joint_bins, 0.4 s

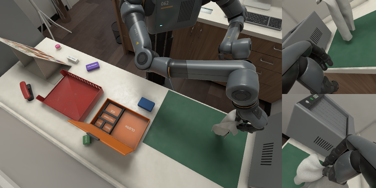R joints 68 13 -40 71 48 -74 12, 687 89 262, 1 1 -100, 74 67 1, 0, tips 17 38 122, 24 53 125, 6 55 125, -13 47 121. L joints -5 52 -22 134 13 -62 45, 499 228 128, 18 -3 -98, -98 9 -18, 36, tips 17 -21 123, 26 -73 125, 6 -73 125, -15 -73 121. Torso joints 798. Base. Camera 747 -298 800, -45 5 -89, 22 97 -5

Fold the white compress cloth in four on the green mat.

129 128 128 128 128 127 128 0 128 128 128 128 128 128 128 128 128 128 128 128 128 128 128 128 128 128 128 96 128 128 128 128 128 128 128 128 128 128 128 128 128 128 128 128
